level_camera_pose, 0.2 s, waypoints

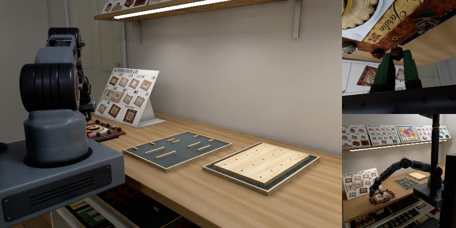R -408 307 1320, -3 85 53, -100 0 -5, 17. Base. Camera 1165, 0 22 97, 100 1 0
R398577580497585553400500495017 B500500500

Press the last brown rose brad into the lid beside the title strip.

R398578580497585553400500495013
